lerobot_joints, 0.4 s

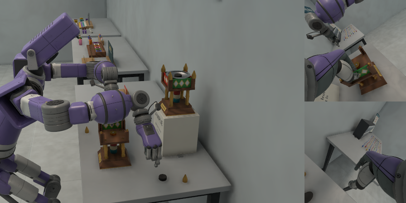R joints 149 68 -114 84 63 -93 92, 537 -527 171, 1 1 -100, 19 -98 -1, 24, tips 15 20 125, 15 74 125, 6 43 74, -10 40 66. L joints 119 8 -76 96 88 -63 0, 430 -184 166, 0 -6 -100, -6 100 -6, 0, tips 15 -40 124, 16 -54 125, 7 -45 63, -10 -43 56. Torso joints 339. Base. Camera 278 -1486 833, 23 89 -40, 97 -24 2
{"right_j1.pos": 148.6, "right_j2.pos": 67.7, "right_j3.pos": -114.2, "right_j4.pos": 83.6, "right_j5.pos": 63.0, "right_j6.pos": -92.5, "right_j7.pos": 92.0, "right_grip.pos": 25, "right_thumb_x.pos": 15.2, "right_thumb_y.pos": 19.5, "right_thumb_z.pos": 124.6, "right_index_x.pos": 15.0, "right_index_y.pos": 74.1, "right_index_z.pos": 125.2, "right_middle_x.pos": 6.2, "right_middle_y.pos": 43.3, "right_middle_z.pos": 74.4, "right_ring_x.pos": -9.9, "right_ring_y.pos": 40.2, "right_ring_z.pos": 65.9, "left_j1.pos": 118.6, "left_j2.pos": 8.4, "left_j3.pos": -76.3, "left_j4.pos": 95.7, "left_j5.pos": 87.9, "left_j6.pos": -63.1, "left_j7.pos": -0.1, "left_grip.pos": 0, "left_thumb_x.pos": 14.9, "left_thumb_y.pos": -39.6, "left_thumb_z.pos": 123.8, "left_index_x.pos": 16.3, "left_index_y.pos": -54.0, "left_index_z.pos": 124.9, "left_middle_x.pos": 6.8, "left_middle_y.pos": -45.2, "left_middle_z.pos": 62.5, "left_ring_x.pos": -9.9, "left_ring_y.pos": -42.9, "left_ring_z.pos": 55.6, "t1.pos": 339.2, "forward.pos": 0.0, "left.pos": 0.0, "turn_left.pos": 0.0}

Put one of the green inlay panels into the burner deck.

{"right_j1.pos": 148.6, "right_j2.pos": 67.7, "right_j3.pos": -114.2, "right_j4.pos": 83.6, "right_j5.pos": 63.0, "right_j6.pos": -92.5, "right_j7.pos": 92.0, "right_grip.pos": 26, "right_thumb_x.pos": 15.4, "right_thumb_y.pos": 19.6, "right_thumb_z.pos": 124.6, "right_index_x.pos": 14.7, "right_index_y.pos": 74.2, "right_index_z.pos": 125.2, "right_middle_x.pos": 6.2, "right_middle_y.pos": 43.4, "right_middle_z.pos": 74.6, "right_ring_x.pos": -9.9, "right_ring_y.pos": 40.2, "right_ring_z.pos": 66.0, "left_j1.pos": 118.0, "left_j2.pos": 8.5, "left_j3.pos": -76.7, "left_j4.pos": 95.9, "left_j5.pos": 87.3, "left_j6.pos": -62.7, "left_j7.pos": -0.1, "left_grip.pos": 0, "left_thumb_x.pos": 15.9, "left_thumb_y.pos": -43.7, "left_thumb_z.pos": 122.8, "left_index_x.pos": 17.4, "left_index_y.pos": -50.0, "left_index_z.pos": 123.9, "left_middle_x.pos": 6.8, "left_middle_y.pos": -45.2, "left_middle_z.pos": 62.4, "left_ring_x.pos": -9.9, "left_ring_y.pos": -42.5, "left_ring_z.pos": 55.9, "t1.pos": 339.3, "forward.pos": -0.2, "left.pos": -0.2, "turn_left.pos": 0.0}
